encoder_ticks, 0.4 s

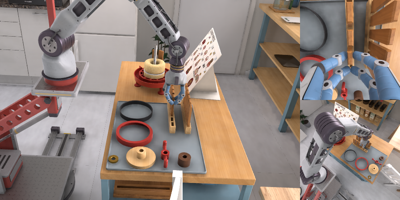R joints 17 37 100 0 43 -17, 779 -167 136, 0 0 -100, 100 0 0, 8, tips 18 -12 147, 18 13 146, -18 8 147, -18 -6 147. Torso joints 503. Base. Camera 645 -1350 859, 2 85 -53, 100 1 5
2241,2474,3182,2049,2538,1853,8,18,-12,147,18,13,146,-18,8,147,-18,-6,147,503,0,0,2048

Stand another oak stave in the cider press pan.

2241,2446,3174,2049,2574,1853,0,18,20,125,18,-31,114,-18,-35,112,-18,36,112,503,0,0,2048
